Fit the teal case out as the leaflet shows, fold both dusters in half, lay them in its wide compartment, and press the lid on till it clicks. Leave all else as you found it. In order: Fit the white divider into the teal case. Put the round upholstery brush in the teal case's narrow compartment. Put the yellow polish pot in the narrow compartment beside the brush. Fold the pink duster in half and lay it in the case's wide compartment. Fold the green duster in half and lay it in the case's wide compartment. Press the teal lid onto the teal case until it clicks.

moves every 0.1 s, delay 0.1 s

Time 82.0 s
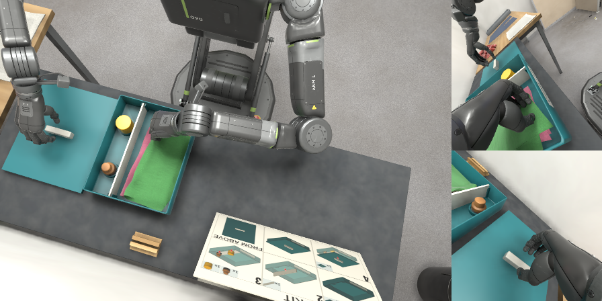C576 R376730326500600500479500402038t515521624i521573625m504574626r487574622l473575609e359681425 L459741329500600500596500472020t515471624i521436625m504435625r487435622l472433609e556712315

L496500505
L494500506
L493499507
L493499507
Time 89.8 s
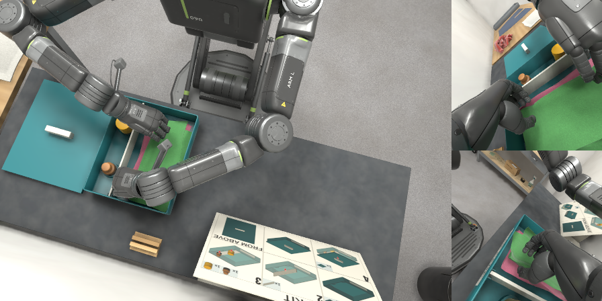C576 R448735330500600500596500472030t515524625i521569626m504569625r487570622l473573609e367690385 L438735287500600500596500472029t515475624i521431625m504431625r487430622l472428609e528699312

hold
R501503501 L500502501501500504500t500503500i500497500m500497500r500497500l500497500
R502508500 L501506501502500507500
R503511500 L502510500501500506500
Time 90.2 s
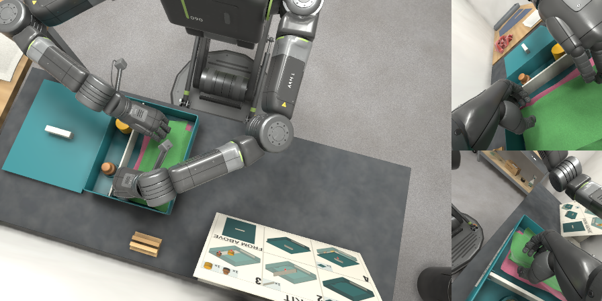C576 R448735330500600500596500472030t515524625i521569626m504569625r487570622l473573609e367690385 L438735287498600501596502472031t515476624i521430625m504430625r487430622l472428609e528700313

R503511500 L501510500
R502508501 L500506501500500501500
R501505501 L500504501
hold
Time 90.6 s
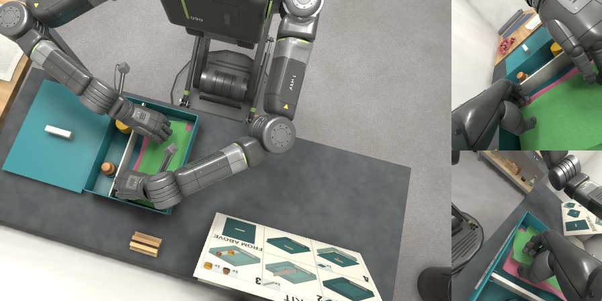C576 R449740329500600500596500472030t515524625i521569626m504569625r487570622l473573609e368693385 L438739287493600502596507472035t515478624i521428625m504428625r487427622l472426609e530704313

hold
hold
R501499501t500504500i500496500m500497500r500497500l500497500 Lt500497500i500502500m500502500r500503500l500503500
Rt500506500i500493500m500495500r500495500l500495500 L501499500t500495500i500504500m500505500r500505500l500505500
Rt500506500m500495500r500495500 Lr500505500
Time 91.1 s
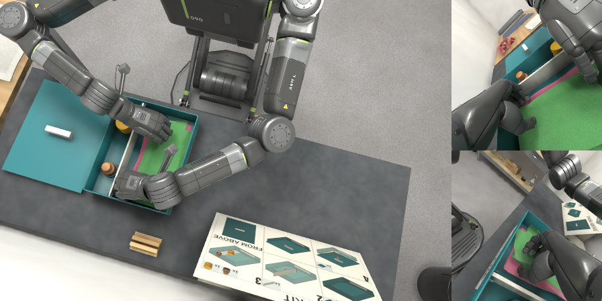C576 R449740329500600500596500472029t515525625i521569626m504569625r487569622l473572609e368693385 L438740287493600502596507472034t515478624i521429625m504428625r487428622l472426609e530704314

R501499501t500505500i500493500m500495500r500495500l500495500 Lt500496500i500504500m500505500r500505500l501505500
Rt500505500i500493500m500495500r500495500l500496500 Lt500497500i500504500m500505500r500505500l501506500
Rt500505500i500493500m500495500r500495500l500495500 Lt500497500i500504500r500505500l500506500
Rt500505500i500493500m500495500r500495500l500496500 Lt500497500i500504500m500505500r500505500l500505500
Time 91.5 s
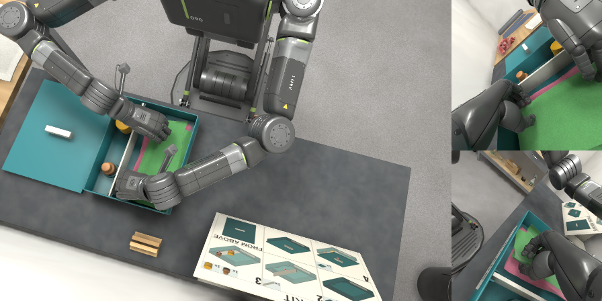C576 R449740330500600500596500472014t515532625i521560626m504562625r487563622l473566609e368693385 L438740287493600502596507472023t515472624i521434625m504435625r487435622l473433609e530704314

Rt500505500i500493500m500495500r500495500l500496500 Lt500496500i500504500m500505500r500506500l500506500
Rt499506500i500493499m500495500r500495500l500495500 Lt500496500i500504500m500505500r500506500l500506500
Rt499506500i500493498m500495500r500495500 Lt500496500i500504500m500505500r500506500l500506500
Rt500507499m500495500r500495500l500495500 Lt500496500i500504500m500505500r500506500l500506500
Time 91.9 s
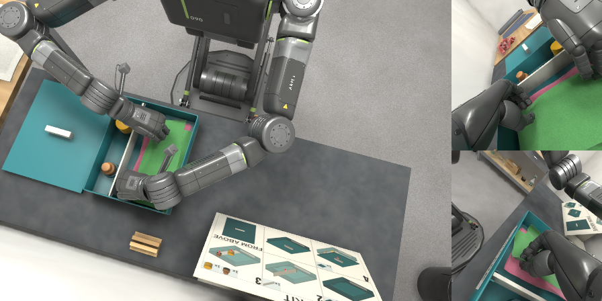C576 R449740330500600500596500472002t515537625i521552626m504556625r487556622l473560609e368693385 L438740287493600502596507472014t515468624i521439625m504441625r487442622l472441610e530704314

Rt500509499m500495500r500495500l500495500 Lt500496500i500504500m500505500r500506500l500506500
Rt500503499i499497499m500494500r500494500l500495500 Lt500496500i500505500m500505500r501506500l500506500
Rt501506498i499496499m500499499l500494500 Lt500496500i500505500m500505500r501506500l500505500
Rt501513495i499492497m500497498l500495500 Lt500496500i500505500m500505500
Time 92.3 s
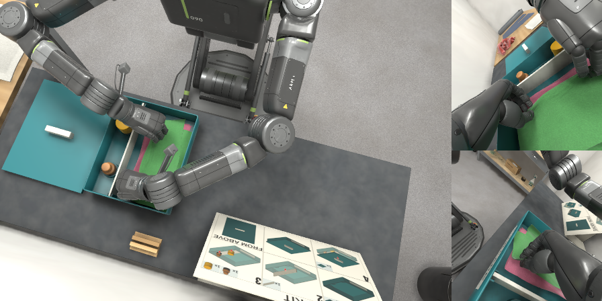C576 R449740330500600500596500472000t514539626i522552626m504551626r487550622l473554609e368693385 L438740287493600502596507472004t515464624i521444625m504446626r487449622l472448610e530704314

Rt502520493i499489496m500496497 Lt500495500i500505500m500506500
R501499500t503523491i499488495 L502498501t499495500i500505499
Lt499494500i500506499
Rt503522492i498488495 L501499501t499493500
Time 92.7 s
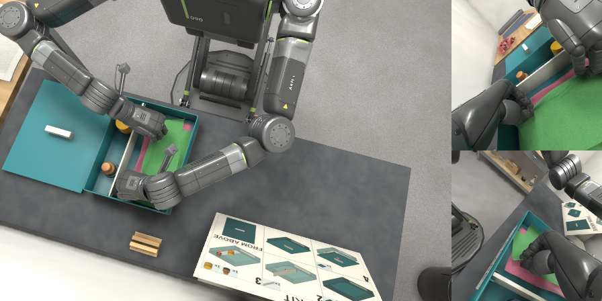C576 R449740329500600500596500472000t514539625i522551626m503550625r487547622l473549609e368693385 L438740287493600502596507472000t516461625i521449626m504451627r488453622l472451610e530704314

Li500502499m500503498
Rm501495498 Lt500490496i499504498m500504497
Lt501482494i499509497m500506497
Lt502478492i498512496m501506497
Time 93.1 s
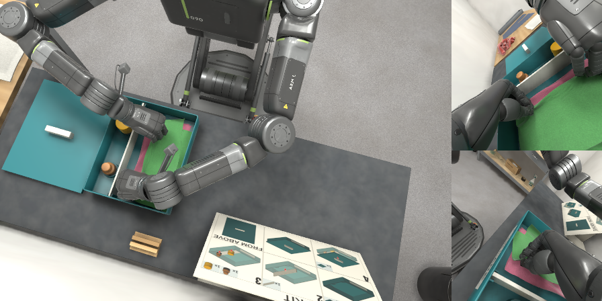C576 R449740329500600500596500472000t514541625i523552626m503550625r487547622l473549609e368693385 L438739287493600502596507472000t515458626i522450625m504452626r488453622l472451610e530704314

hold
hold
hold
L502496501i499513495
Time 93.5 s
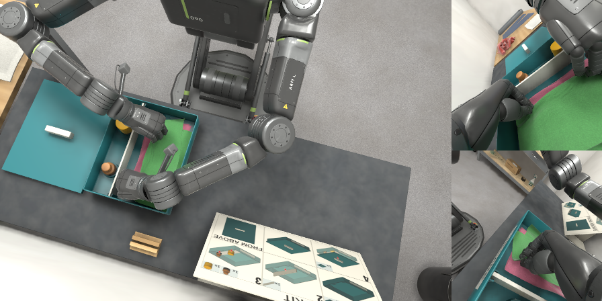C576 R449740329500600500596500472000t514541625i523552626m503550626r487547622l473549609e368693385 L438740287493600502596507472000t514455625i521449626m504454625r488453622l472451610e530704314

L502494501t502487495i499508497m500500499r499496500l499497500
L501493501t501504499i500494500m500493499r499486501l498487501
Lt501519500i501482501m499481501r499475502l499479501
L501497501t501523500i501482500m500478501r500483500l501479500
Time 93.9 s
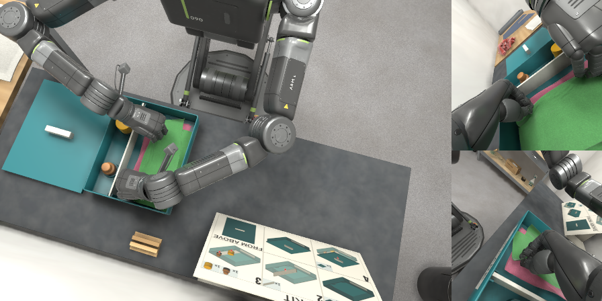C576 R449740329500600500596500472000t514541625i523552626m503550626r487547622l473549609e368693385 L438738287493600502596507473000t515456624i521446626m504450624r487444623l471443610e530704313

Lt500520500i500484499m500484500r501492498l502488499
Li499493499m500490500r501495498l502494499
L501500501l501497499
hold
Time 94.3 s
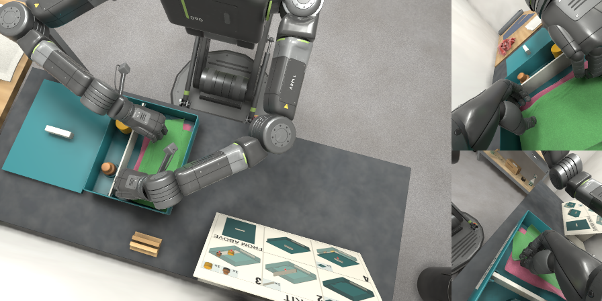C576 R449740329500600500596500472000t514541625i523552626m503550626r487547622l473549609e368693385 L438738287493600502596507472035t515478624i521428626m504429625r488429621l473426610e530703313

hold
hold
L502501500499500496500t500499500i500501500m500501500r500502500l500503500
L502503500498500493500t500494499i500503499m500502499
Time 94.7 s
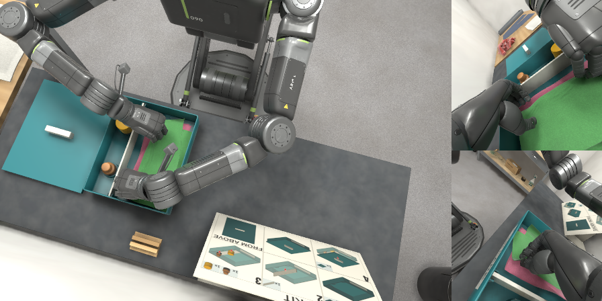C576 R449740329500600500596500472000t514541625i523552626m503550626r487547622l473549609e368693385 L438738287493600502596507472036t515479624i521428626m504427626r488427621l473425609e530704313

L502503500498500494500t500497500i500502500m500503500l500502500
L501503500t500494499i500503499m500502499r500504500l500504500
Lt501490498i499506499m500503499r500506500l500505500
L501501501t500502500i500499500m500500501r499500500l500499500
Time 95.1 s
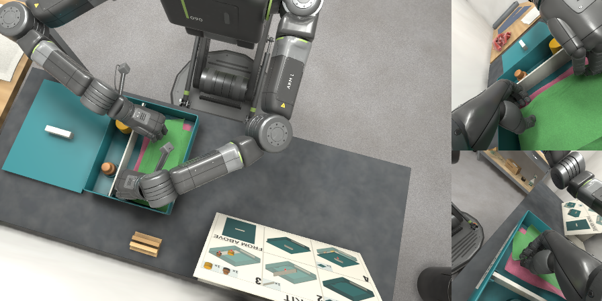C576 R449740329500600500596500472000t514541625i523552626m503550626r487547622l473549609e368693385 L438740287500600500596500472027t515473624i521431625m504431625r488431621l473429609e528702313

Lm500499501r500498500l500497500
hold
Lm500499500
Lm500499500
Lt500496500i500504500m500505500r500505500l500505500
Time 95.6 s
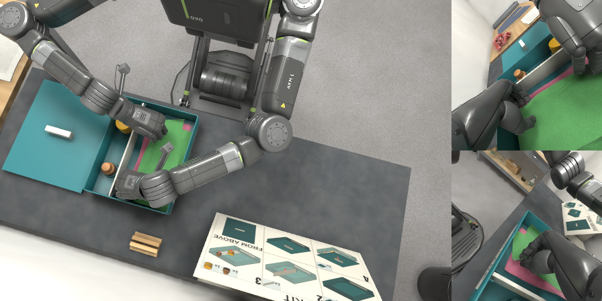C576 R449740329500600500596500472000t514541625i523552626m503550626r487547622l473549609e368693385 L438740287500600500596500472031t515476624i521430625m504430625r488430621l473428609e528702313

L500498501i500509500
L499498501i500504500m500505500r500505500l500505500
L498498502t500497500i500504500m500505500r500504500l500505500
L498499502i500502500
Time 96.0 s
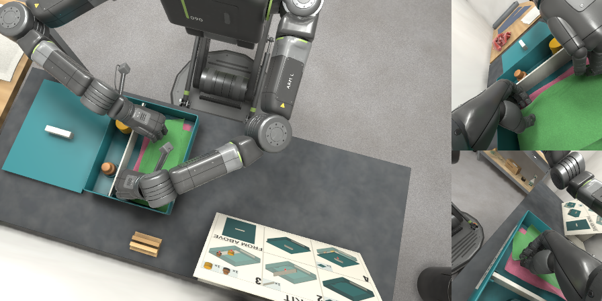C576 R449740329500600500596500472000t514541625i523552626m503550626r487547622l473549609e368693385 L438740287500600500596500472022t515472624i521436625m504436625r488436621l472433609e528702313

L499499501t500497501m500502500
L500499501t500497500
Lt500498500i500501500m500502500r500504500l500504500
Lt500493498i500505499m500504499r500507500l500507500
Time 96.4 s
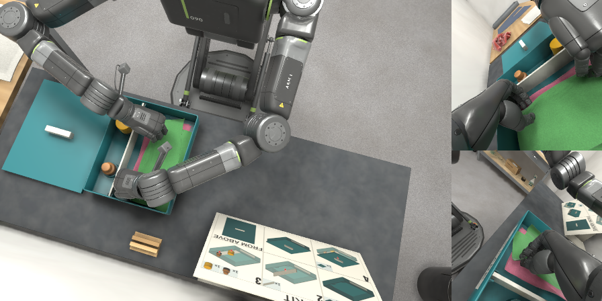C576 R449740329500600500596500472000t514541625i523552626m503550626r487547622l473549609e368693385 L437740287500600500596500472016t516469624i521438625m504439625r488438621l472436609e527702314

Lt501489496i499507498m500505498
Lt499500500i500499500m500498500r500497500l500496500
Lt499504502
hold
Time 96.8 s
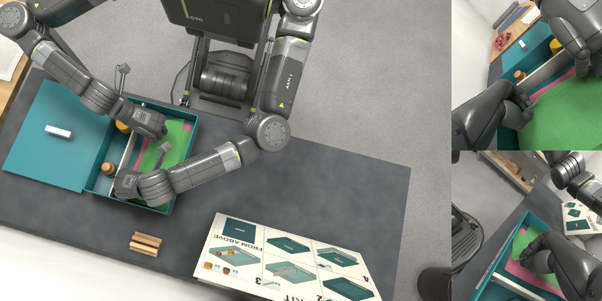C576 R449740329500600500596500472000t514541625i523552626m503550626r487547622l473549609e368693385 L437740288500600500596500472007t516464623i521441624m504441625r488441622l472439609e527702314

hold
hold
L501500500
hold
L501500501
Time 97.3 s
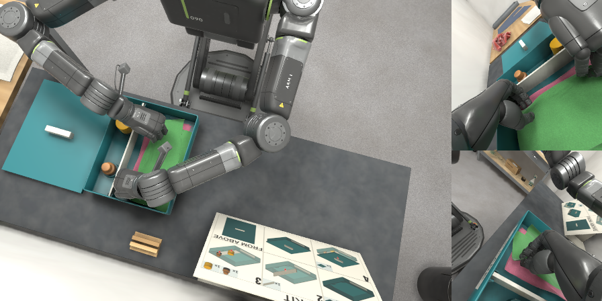C576 R449740329500600500596500472000t514541625i523552626m503550626r487547622l473549609e368693385 L437741287500600500596500472014t515468625i521439625m504439625r488438622l472436609e527702314

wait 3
L501499500t500494500i500503501m500505500r500505500l500505500
hold
L500499500t500494500i500505500m500505500r500505500l500506500
Lt500494500i500507500m500505500r500505500l500506500
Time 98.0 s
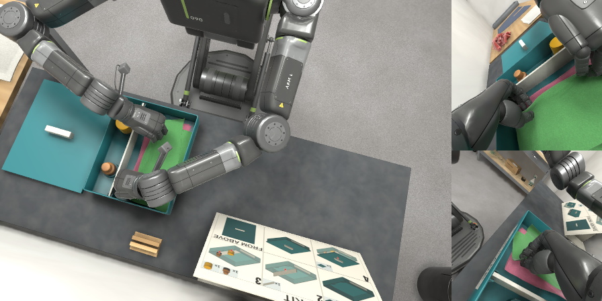C576 R449740329500600500596500472000t514541625i523552626m503550626r487547622l473549609e368693385 L437741287500600500596500472007t515464625i521440626m504442625r488442622l472440609e527702314

Lt500494500i500507500m500505500r500505500l500506500
Lt500493500i500507500m500506500r500505500l501506500
Lt500493499i500508498m500506500r500505500l501506500
Lt500495499m500507499r500505500
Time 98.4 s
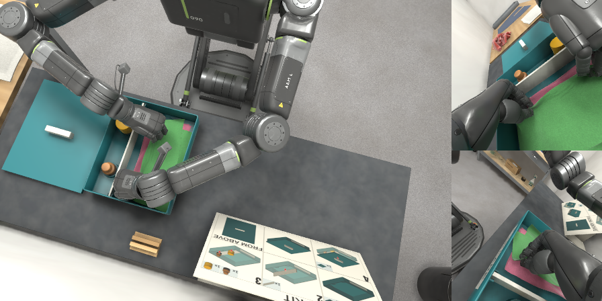C576 R449740329500600500596500472000t514541625i523552626m503550626r487547622l473549609e368693385 L437741287500600500596500472000t515460626i522446627m504447626r488448622l472447609e527702314

Lt501489497i499509497m500505498
Lt501481494i498512496m501506497
L502499501t502474491i498515494m501508496
hold
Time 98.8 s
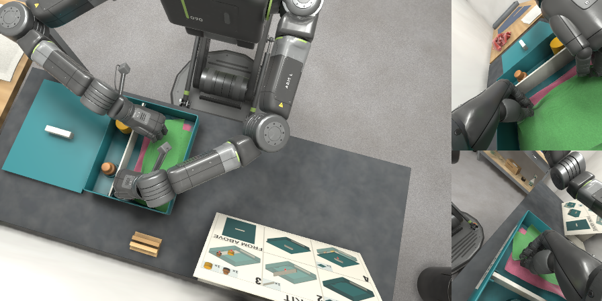C576 R449740329500600500596500472000t514541625i523552626m503550626r487547622l473549609e368693385 L437741287500600500596500472000t515460626i522448626m504449627r488452622l473451609e526702314

Li497515494r500501500
Lt502476491
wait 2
R501496500 L501497501
R500493500e500494499 L501493501
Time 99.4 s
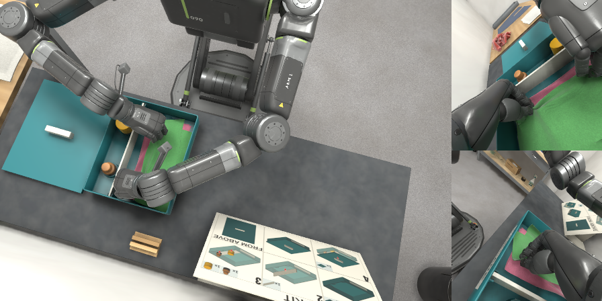C576 R449740329500600500596500472000t514541625i523552626m503550626r487547622l473549609e368693385 L437740287500600500596500472000t514458626i523448626m504449627r488453622l473451609e527702314

R499489500 L502488501
R499486501 L502485502
R499485502 L501484502
R498486502 L500485501
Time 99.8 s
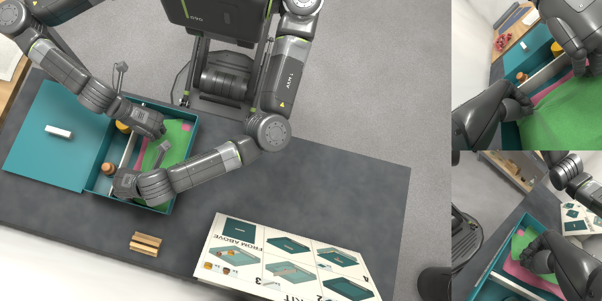C576 R448737329500600500596500472000t514541625i523552626m503550626r487547622l473549609e367690385 L437737288500600500596500472000t514458626i523448626m504449627r488453622l473451609e527700313

R498491501 L500489501
hold
hold
hold
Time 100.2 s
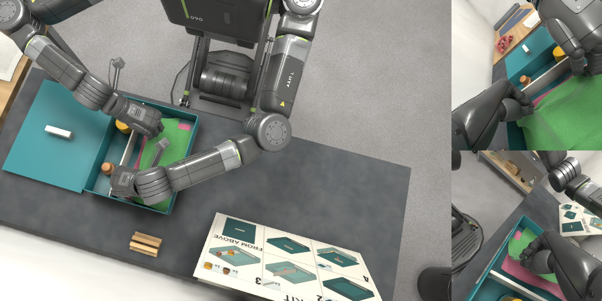C576 R447733329500600500596500472000t514541625i523552626m503550626r487547622l473549609e367689386 L437733288500600500596500472000t514458626i523448626m504449627r488453622l473451609e527699313

R502494501 L502496501
R501490501 L503494501e502495498
R501486501 L504491500e503494497
R501485501 L505491500
R503483500 L506489500
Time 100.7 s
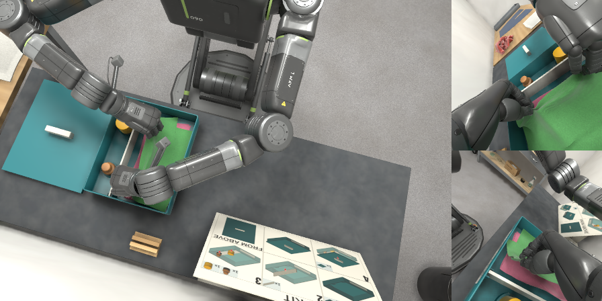C576 R448730330500600500596500472000t514541625i523552626m503550626r487547622l473549609e367688385 L438731288500600500596500472000t514458626i523448626m504449627r488453622l473451609e528697312

R504483500 L508488499
R509483498 L510487498
R513484497 L512487498
R517488496 L513488498
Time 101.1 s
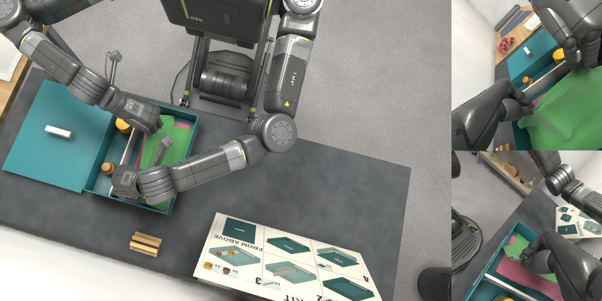C576 R449724329500600500596500472000t514541625i523552626m503551626r487547622l473549609e367686383 L440727287500600500596500472000t514458626i523448626m504449627r488453622l473451609e530696311

R518492496e509494484 L513488497
R520495495e511495482 L513488497
R521496495e511497482 L513488497
R515498497e507499488
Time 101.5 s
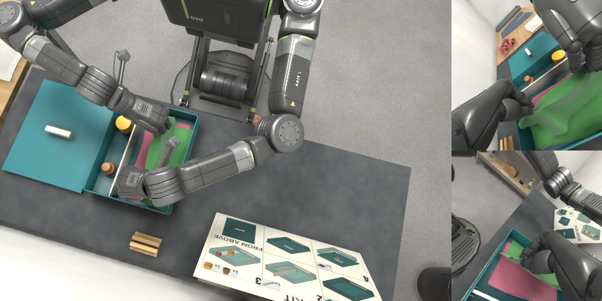C576 R456720327500600500596500472000t514541625i523552626m503550626r487547622l473549609e371683377 L445723286500600500596500472000t514458626i523448626m504449627r488453622l473451609e534694310

L504497500
R501499501
hold
hold
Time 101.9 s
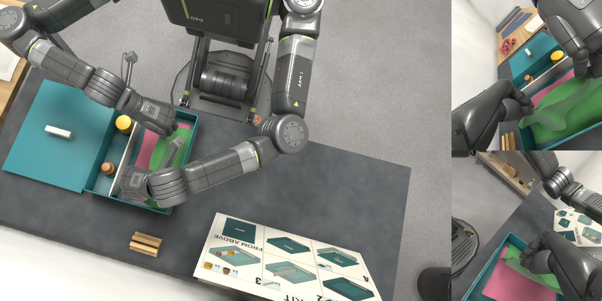C576 R459720326500600500596500472000t514541625i523552626m503550626r487547622l473549609e373683374 L447721285500600500596500472000t514458626i523448626m504449627r488453622l473451609e535694310

hold
hold
R501496501 L503496500
R501492501 L506493499
R503490500 L508490499
